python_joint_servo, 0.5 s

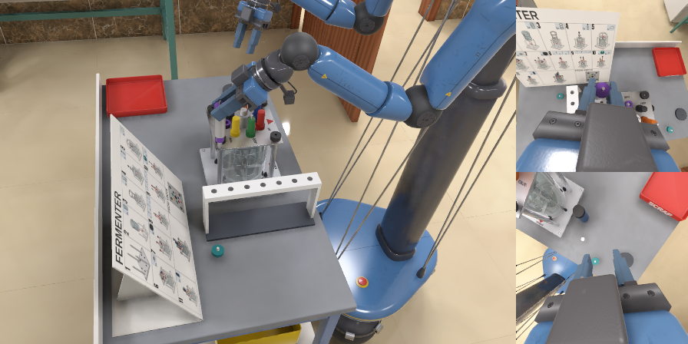R joints 25 2 112 23 -101 -57, 475 -302 228, 33 27 -90, 64 -77 0, 40. L joints -11 11 109 3 -75 -3, 626 101 322, 69 -18 -70, -25 -97 0, 25. Torso joints 834. Base. Camera 778 896 959, -21 -66 -72, -97 24 7
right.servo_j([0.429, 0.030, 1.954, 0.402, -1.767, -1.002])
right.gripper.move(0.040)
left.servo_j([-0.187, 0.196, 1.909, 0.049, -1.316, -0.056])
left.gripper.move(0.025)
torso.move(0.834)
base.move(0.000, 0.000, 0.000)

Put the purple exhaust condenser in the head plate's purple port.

left.servo_j([-0.435, 0.195, 1.922, -0.128, -1.336, 0.161])
left.gripper.move(0.000)
